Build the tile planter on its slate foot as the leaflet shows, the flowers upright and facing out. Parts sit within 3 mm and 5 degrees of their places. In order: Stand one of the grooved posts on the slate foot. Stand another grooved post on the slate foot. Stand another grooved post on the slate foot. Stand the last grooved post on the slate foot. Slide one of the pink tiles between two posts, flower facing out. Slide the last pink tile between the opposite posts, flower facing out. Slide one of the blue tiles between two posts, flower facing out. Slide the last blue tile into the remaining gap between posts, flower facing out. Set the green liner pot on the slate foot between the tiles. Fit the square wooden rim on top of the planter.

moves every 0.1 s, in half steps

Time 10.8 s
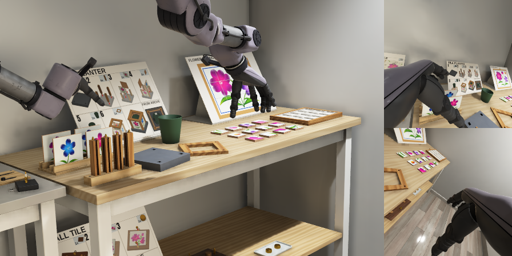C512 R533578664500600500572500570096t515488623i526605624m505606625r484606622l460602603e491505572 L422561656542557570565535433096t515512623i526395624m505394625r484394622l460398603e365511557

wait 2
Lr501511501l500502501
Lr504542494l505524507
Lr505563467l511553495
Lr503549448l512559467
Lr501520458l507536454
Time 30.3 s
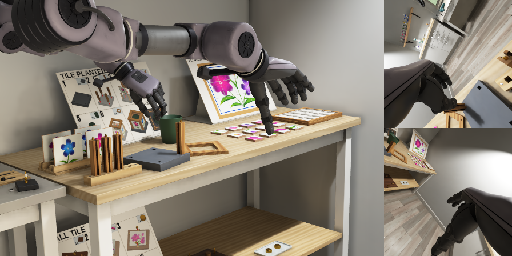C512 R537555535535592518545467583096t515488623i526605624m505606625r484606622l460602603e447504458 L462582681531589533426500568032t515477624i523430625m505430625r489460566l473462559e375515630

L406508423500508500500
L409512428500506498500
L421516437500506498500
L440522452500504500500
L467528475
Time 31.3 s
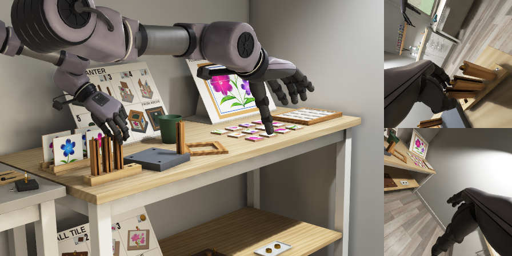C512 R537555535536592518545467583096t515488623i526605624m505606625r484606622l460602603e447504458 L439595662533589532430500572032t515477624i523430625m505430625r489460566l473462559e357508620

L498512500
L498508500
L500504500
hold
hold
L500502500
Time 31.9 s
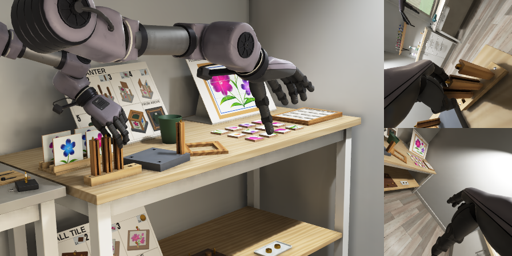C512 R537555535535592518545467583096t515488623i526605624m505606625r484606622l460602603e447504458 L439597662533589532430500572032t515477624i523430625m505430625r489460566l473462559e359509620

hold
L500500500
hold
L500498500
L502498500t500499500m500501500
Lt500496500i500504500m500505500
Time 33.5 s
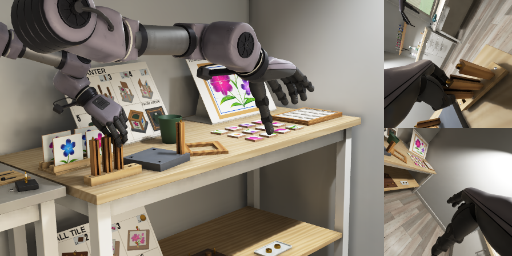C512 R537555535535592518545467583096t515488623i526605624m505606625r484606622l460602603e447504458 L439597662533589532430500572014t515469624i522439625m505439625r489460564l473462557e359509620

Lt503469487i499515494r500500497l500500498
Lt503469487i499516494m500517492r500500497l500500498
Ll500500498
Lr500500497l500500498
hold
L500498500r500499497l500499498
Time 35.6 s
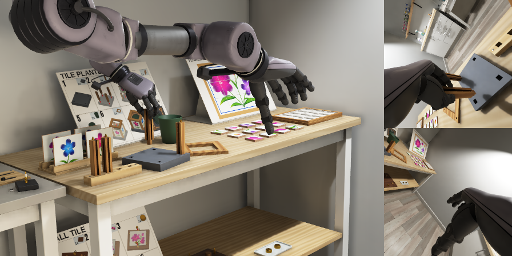C512 R537555535536592518545466583096t515488623i526605624m505606625r484606622l460602603e446504458 L459587712528589536421500561014t515468624i522439625m505440625r488458556l472460551e391511648

L515510539500492500500
L508514518
L502514507
L498512500501500502500
L499510498
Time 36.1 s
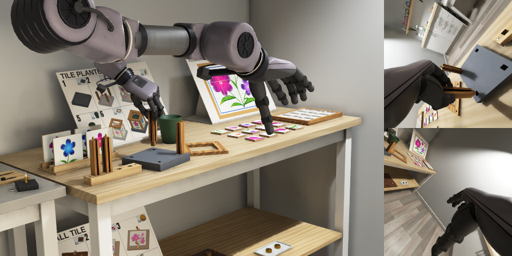C512 R537555535535592518545467583096t515488623i526605624m505606625r484606622l460602603e447504458 L461590717527589537419500558014t515468624i522439625m505440625r488458556l472460551e399510651

hold
L500502500
L500502502
hold
hold
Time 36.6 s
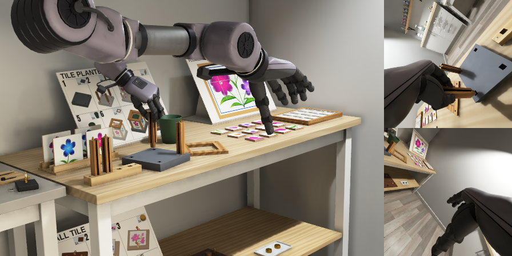C512 R537555535535592518545467583096t515488623i526605624m505606625r484606622l460602603e447504458 L461591717526589537419500558014t515468624i522439625m505440625r488458556l472460551e400510651

hold
hold
L502504500502504500500
L502508499501508502500
L502510499
L500510500
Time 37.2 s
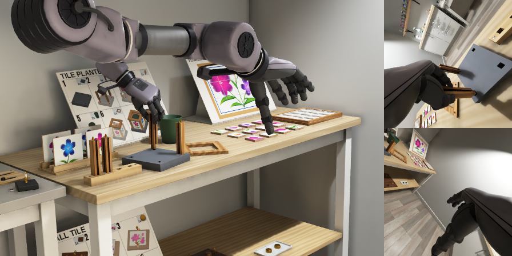C512 R537555535536592518545466583096t515488623i526605624m505606625r484606622l460602603e447504458 L462593717527589537421499561014t515468624i522439625m505440625r488458556l472460551e403510652

L500510502
L500510500
L500512500
L500514500
L502512500
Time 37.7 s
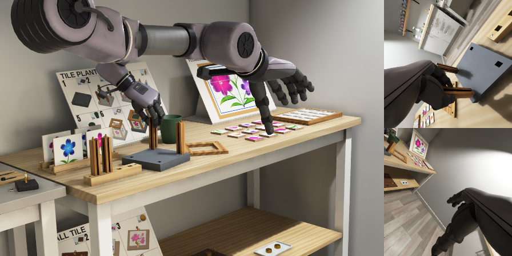C512 R537555535535592518545466583096t515488623i526605624m505606625r484606622l460602603e447504458 L462596717527589537421499561014t515468624i522439625m505440625r488458556l472460551e406509653

L500510498
Lt504469487m500518491r500499500
L500502500
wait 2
Lt503476491i499511496m500513494
Lt501492498i500504499m500505498
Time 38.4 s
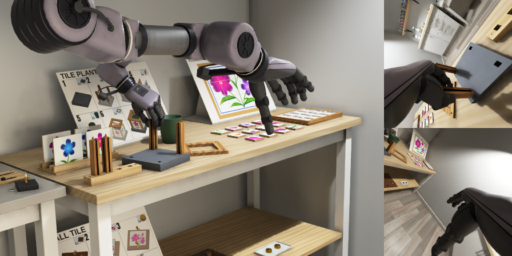C512 R537555535535592518545467583096t515488623i526605624m505606625r484606622l460602603e447504458 L462597717527589537421499561014t515468624i522439625m505440625r488457556l472460551e408509653

Lt500501500i500499500m500499500
hold
Li500499500m500499500
Lt500500499i500499500
Lt500502500i500497500m500497500
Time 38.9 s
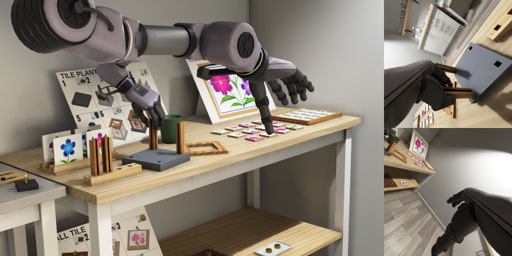C512 R537555535535592518545467583096t515488623i526605624m505606625r484606622l460602603e447504458 L462597717527589537421499561018t515471624i522437625m505438626r488457556l472460551e408509653

Lt500506500i501493500m500492500r500501503l500501502
Lt500507500i501493500m500492499r500502506l500501504
Lt500504500i500496500r500503507l500501505
Lm500498500r500502506l500501505
Lr500501504l500501504
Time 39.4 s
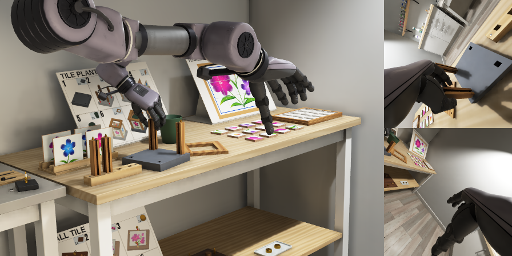C512 R537555535535592518545467583096t515488623i526605624m505606625r484606622l460602603e447504458 L462597717527589537421499561032t515477624i523430625m505429625r489460563l473462556e408509653

Ll500501503
hold
Lr500500501
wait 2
L500488502
L500472502
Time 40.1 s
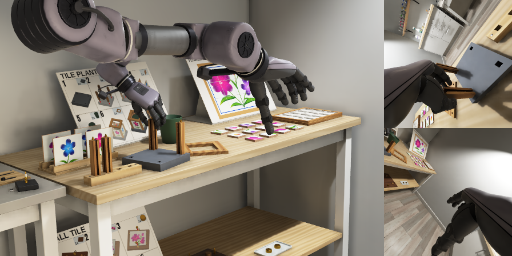C512 R537555535535592518545467583096t515488623i526605624m505606625r484606622l460602603e447504458 L462595717527589537421499561032t515477624i523430625m505429625r489460566l473463559e407509653

L498454501
L497446495
L491452485500502498500
L485464468500504498500
L470474437500506500500
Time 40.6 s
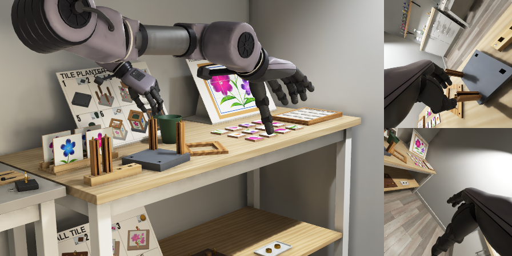C512 R537555536535592518545466583096t515488623i526605624m505606625r484606622l460602603e447504458 L460584713527589537422498562032t515477624i523430625m505429625r489460566l473463559e392510649

L457478409500506500500
L446486392499508498500
L445490388499508498500
L444494387499508498500
L442498385499508498500
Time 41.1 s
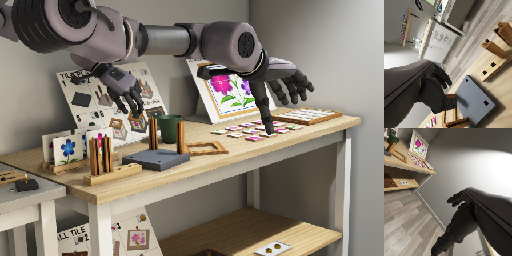C512 R537555535535592518545466583096t515488623i526605624m505606625r484606622l460602603e447504458 L446580684530589535426499567032t515477624i523430625m505429625r489460566l473463559e363504638

L442502385499508498500
L445508389498506500500
L446518396498506500500
L452526410498506500500
L469536441500506500500
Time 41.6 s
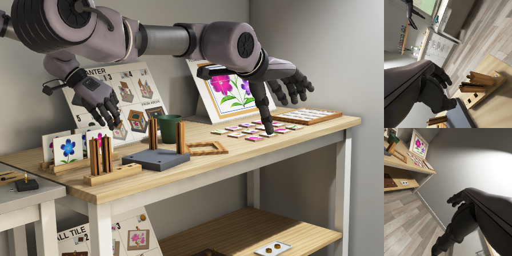C512 R536555535535592518545467583096t515488623i526605624m505606625r484606622l460602603e447504458 L433584657533589533430500571032t515477624i523430625m505429625r489460566l473463559e346495626

L485546469500504500500
L495550488
L499548498
L500536500
L500526500
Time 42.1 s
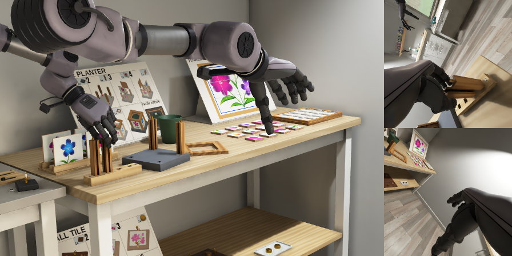C512 R537555535536592518545467583096t515488623i526605624m505606625r484606622l460602603e446504458 L432595655533589532431500572032t515477624i523430625m505429625r489460566l473463559e350503618

L500514500
L500510500
hold
L500502502
hold
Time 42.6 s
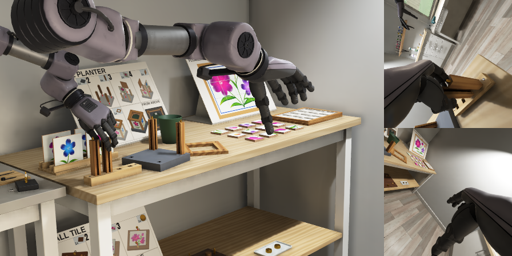C512 R537555535535592518545467583096t515488623i526605624m505606625r484606622l460602603e447504458 L432597655533589532431500572032t515477624i523430625m505429625r489460566l473463559e352504617

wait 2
L502500500
L502500500498500500500t500498500i500501500m500502500
Lt500495500i500505500m500505500
Lm500505500
Lt500496500i500505500m500505500
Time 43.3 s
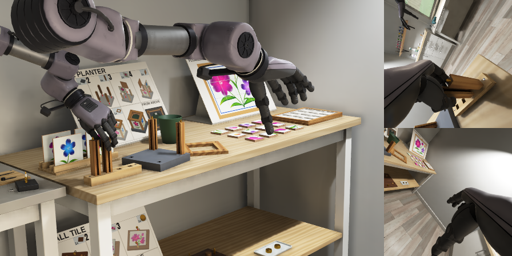C512 R537555535535592518545467583096t515488623i526605624m505606625r484606622l460602603e447504458 L432597655533589531431500572024t515473624i522434625m505433625r489460566l473463559e352505617

Lt500496500i500505500m500505500
Lt500496500i500505500m500505500
Lt500496500i500505500m500505500
Lt500499500i500501500m500501500
Lt501487496i500505498m500505497r500500499l500500499
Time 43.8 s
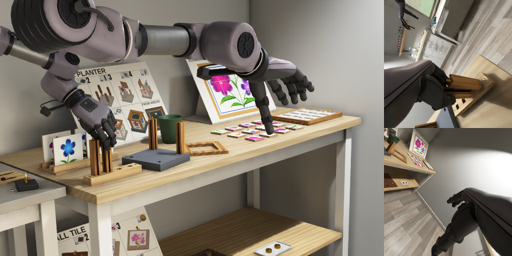C512 R537555535535592518545467583096t515488623i526605624m505606625r484606622l460602603e447504458 L432597655533589532431500572017t515471625i522439626m505439626r489460566l473463559e352505617

Lt503475491i499511496m500511495r500500497l500500498
Lt504468486i499516493m500515492l500500497
Lt504470487i499516494r500500497
Lt504470487i499517493m500516492r500500497l500500498
Li499517494m500515493r500500497l500500498
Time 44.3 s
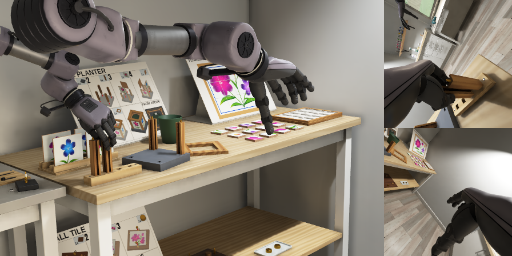C512 R537555535535592518545467583096t515488623i526605624m505606625r484606622l460602603e447504458 L432597655533589532431500572014t515468624i522439625m505439625r489460561l473463556e352505617

Lr500500497l500500498
L500496500
L500486500r500499497l500499498
L500474500
L502468500500498500500
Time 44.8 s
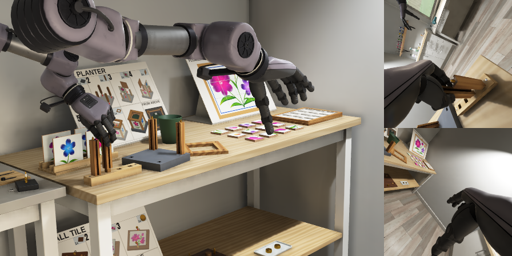C512 R537555535535592518545466583096t515488623i526605624m505606625r484606622l460602603e447504458 L432594655533589532430500572014t515468624i522439625m505439625r488459557l473462553e350503618

L501468502500492500500r500499499l500499498
L504468509500478500500
L510470517500464500500
L519476532500450498500r500498499l500499499
L526486546500438498500
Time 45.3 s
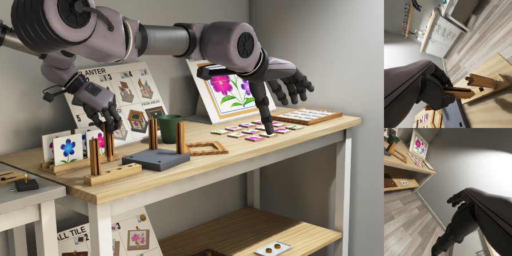C512 R537555535535592518545466583096t515488623i526605624m505606625r484606622l460602603e447504458 L434587660522589539412501548014t515468624i522439625m505439625r488457556l472460551e347500616

L529494557502432499500
L531498559502430500500
L530502563502430500500
L529504565502432500500
L531506567502430500500
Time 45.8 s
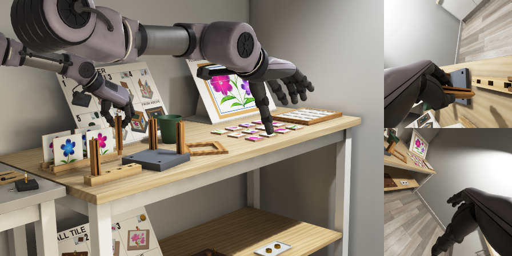C512 R537555535536592518545467583096t515488623i526605624m505606625r484606622l460602603e446504458 L440587677495589545401501489014t515468624i522439625m505439625r488457556l472460550e361514603

L531506565502430500500
L528506561502432500500
L524506560502430500500
L521504555501432502500
L517504548501436502500
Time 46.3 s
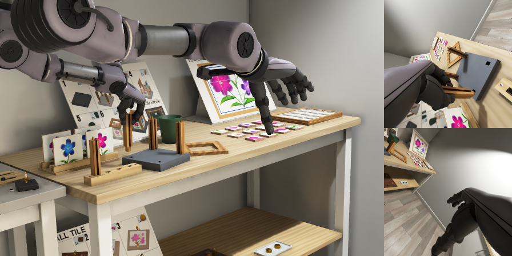C512 R537555535536592518545466583096t515488623i526605624m505606625r484606622l460602603e446504458 L446588692471589534425500434014t515468624i522439625m505439625r488457556l472460550e384524604

L513506532502450500500
L506508518502464500500
L502512507501480502500
L501514502
L500512500
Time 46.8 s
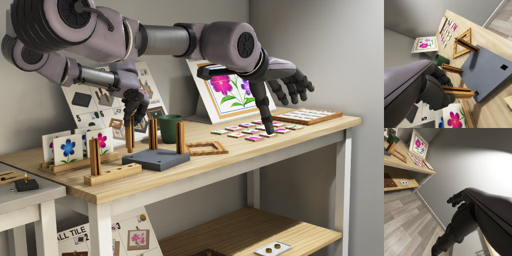C512 R537555535536592518545466583096t515488623i526605624m505606625r484606622l460602603e446504458 L446591695463589527441501419014t515468624i522439625m505439625r488457556l472460550e395526607

L498510500
hold
L500502500
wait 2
L500502498
L500504498499502498500
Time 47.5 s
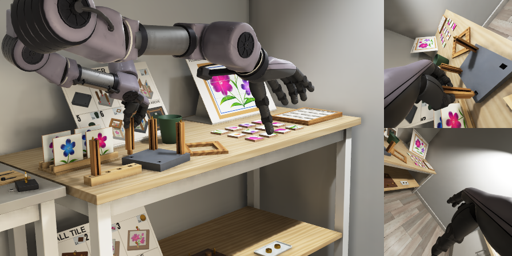C512 R537555535535592518545467583096t515488623i526605624m505606625r484606622l460602603e447504458 L446592695463589527441501419014t515468624i522439625m505439625r488457556l472460550e395526607

L500506498497504495500
L500506500
L500510500499502498500
L500510498
L500510500
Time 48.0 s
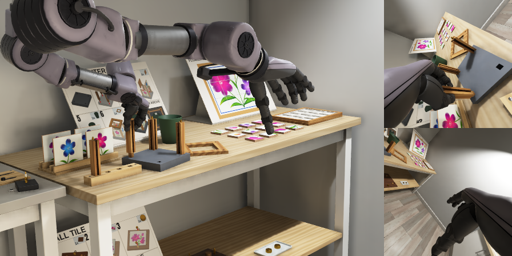C512 R537555535535592518545467583096t515488623i526605624m505606625r484606622l460602603e447504458 L447594695466590527439501420014t515468624i522439625m505439625r488457556l472460550e394526607

L500510500
L500510500t503471487i499518492
L500510500
L500510500
L500510500
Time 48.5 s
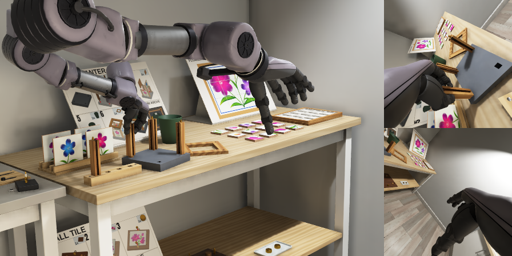C512 R537555535535592518545467583096t515488623i526605624m505606625r484606622l460602603e447504458 L447596695466590527439501420014t514468624i522440625m505439625r488457556l472460550e395526607

L500510498
hold
L500502500
hold
hold
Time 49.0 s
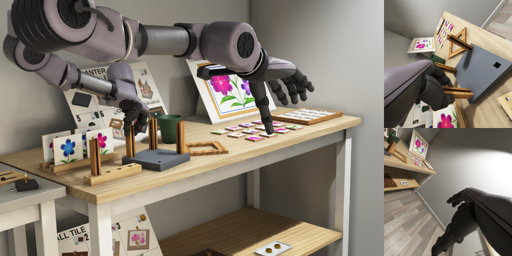C512 R537555535535592518545466583096t515488623i526605624m505606625r484606622l460602603e447504458 L447598695466590527439501420014t514468624i522439625m505439625r488457556l472460550e396526608

Lt503477492i499513496m500511496
Lt501492498i500504499m500504499
Lt500501500i500499500m500499500
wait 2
Lt500500499i500499500m500499500
Lt500502500i500497500m500497500
Lt501506500i501493500m500493500r500501503l500501503
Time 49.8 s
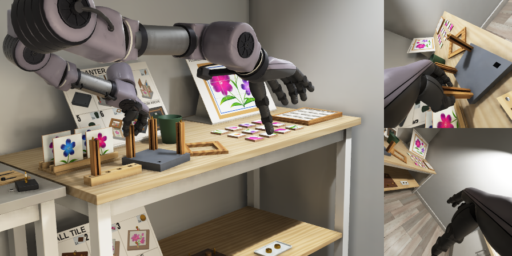C512 R537555535535592518545467583096t515488623i526605624m505606625r484606622l460602603e447504458 L447598695466590527439501420021t514472624i522436625m505435625r488457556l472460550e396526608

Lt501506501i501493500m500493500r500503506l500501504
Lr500503506l500501505
Lr500502506l500501505
Lr500500504l500501504
Lr500500503l500501503
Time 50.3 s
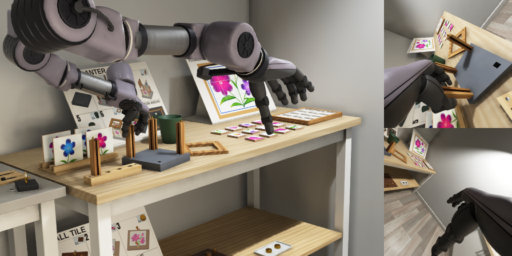C512 R537555535535592518545467583096t515488623i526605624m505606625r484606622l460602603e447504458 L447598695466590527439501420033t515477625i523430625m505429625r489460564l473462558e396526608

Lr500500502
Ll500500501
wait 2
L500486500
L500470500
L500454500
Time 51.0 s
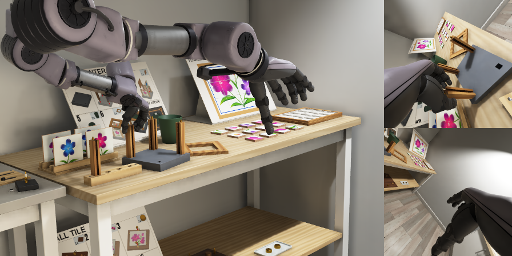C512 R537555535535592518545466583096t515488623i526605624m505606625r484606622l460602603e447504458 L447594695466590527439501421033t515477625i523429625m505429625r489460566l473462559e395526607

L500444498
L499446496500508500500
L495456488500518502500
L486466472501534502500
L482470454502550500500
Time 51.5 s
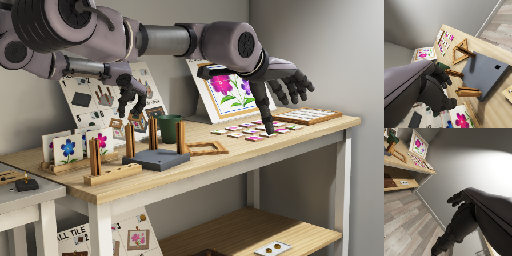C512 R537555536535592518545466583096t515488623i526605624m505606625r484606622l460602603e447504458 L445582691471590533426501433033t515477625i523429625m505429625r489460566l473462559e386525605

L473480442500562500500
L470490437500568502500
L465496432500572500500
L464500429500572500500
L462502429500570500500
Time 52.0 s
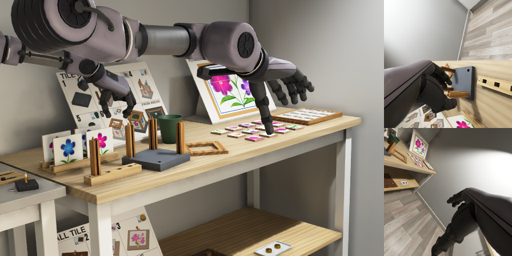C512 R536555535535592518545467583096t515488623i526605624m505606625r484606622l460602603e447504458 L438579674494589545401500487033t515477625i523429625m505429625r489460566l473462559e361514601

L462504431500570500500
L460506430500570500500
L457508432500570500500
L461512435498566500500
L460516438498564500500
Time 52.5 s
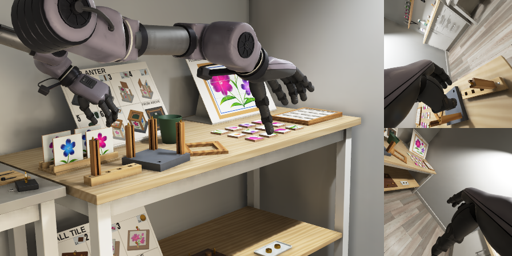C512 R537555535535592518545467583096t515488623i526605624m505606625r484606622l460602603e447504458 L429581656521589541412499547033t515477625i523429625m505429625r489460566l473462559e342496611

L464522448498556500500
L471528458498548500500
L483532475498534500500
L492536492498518500500
L496542499
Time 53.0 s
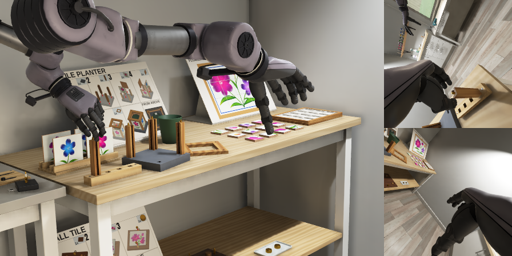C512 R537555535535592518545467583096t515488623i526605624m505606625r484606622l460602603e447504458 L425589648534588533430500572033t515477625i523429625m505429625r489460566l473462559e341492618

L500544500498502501500
L500538500
L500528500
L498516500
L500510500
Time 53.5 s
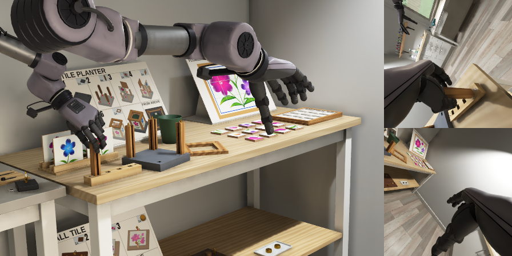C512 R537555535536592518545467583096t515488623i526605624m505606625r484606622l460602603e446504458 L425597648533589532430500572033t515477625i523429625m505429625r489460566l473462559e346499615

L500506502
hold
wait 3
L502500500t500497500i500501500m500502500
Lt500494500i500505500m500505500
Lt500494500m500505500
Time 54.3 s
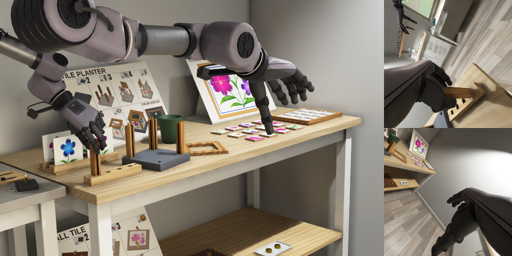C512 R537555535535592518545467583096t515488623i526605624m505606625r484606622l460602603e447504458 L425597648533589532430500572028t515475625i522431625m505432625r489460566l473462559e346500614

Lt500495500i500505500m500505500
Lt500495500i500505500m500505500
Lt500495500i500505500m500505500
Lt500499500i500505500m500505500
Lt501493498i500503499m500503499
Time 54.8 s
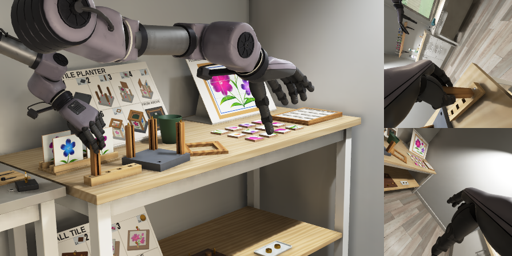C512 R537555535535592518545467583096t515488623i526605624m505606625r484606622l460602603e447504458 L425597648533589532430500572017t515470625i522438626m505438626r489460566l473462559e346500614

Lt502480493i499507497m500508496r500500498l500500498
Lt504468487i499512495m500512493r500500497
Lt504467485i499515494m500515492r500500497l500500497
Lt504469486i499516494r500500497
Lr500500497l500500498
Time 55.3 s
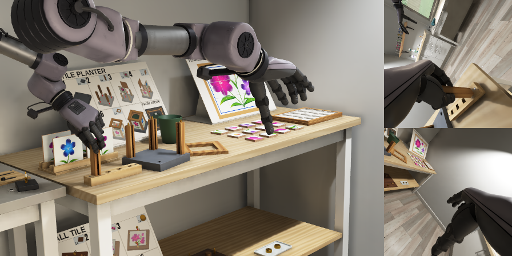C512 R537555535535592518545467583096t515488623i526605624m505606625r484606622l460602603e447504458 L425597648533589532430500572014t515467624i522438625m505438625r489460562l473462556e346500614

Lr500500497l500500498
Lr500500497l500500498
L500496500
L500486500r500499497l500499498
L500474500
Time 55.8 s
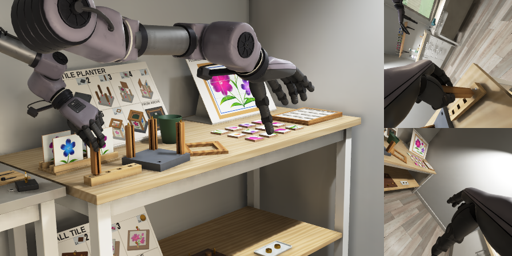C512 R537555535535592518545467583096t515488623i526605624m505606625r484606622l460602603e447504458 L425596648533589532430500572014t515467624i522438625m505438625r488459557l473462553e346499615

L500470502500498500500
L503470503500492500500r500498499l500499498
L511474507500480500500
L523478514500464500500
L539486524500448500500
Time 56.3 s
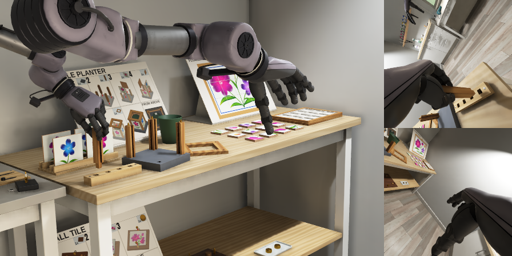C512 R536555536535592518545466583096t515488623i526605624m505606625r484606622l460602603e447504458 L427589650528589536421500561014t515467624i522438625m505438625r488457556l472461551e343496613

L554494532502438499500
L565498539502432499500
L567500544502432500500
L572502549502430500500
L577502548502430500500
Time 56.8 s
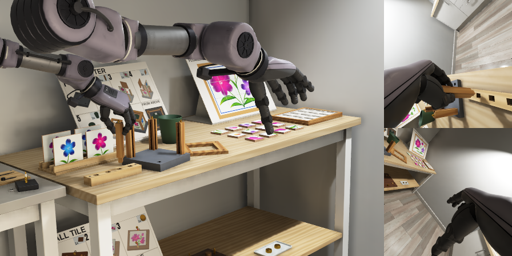C512 R537555535536592518545467583096t515488623i526605624m505606625r484606622l460602603e446504458 L443589662500589545400500501014t515467624i522438625m505438625r488457556l472460551e362514592

L575502545502430500500
L575500545502430500500
L577500546502430500500
L577498546502432500500
L571498545502434500500
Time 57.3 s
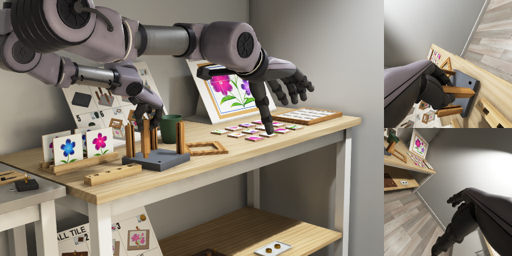C512 R537555535536592518546467583096t515488623i526605624m505606625r484606622l460602603e446504458 L461589674475589537418500443014t515467624i522438625m505438625r488457556l472460551e395526588

L561498538502438500500
L545500528502448500500
L527504515501464502500
L513508507501480502500
L503512503
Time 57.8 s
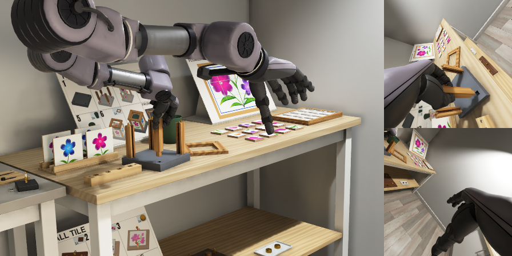C512 R537555535536592518545466583096t515488623i526605624m505606625r484606622l460602603e446504458 L469590679463589527441500419014t515467624i522438625m505438625r488457556l472460551e414527594

L500512500
L500510500500500500500
hold
L500504500
Lt503470487i499517494l500499500
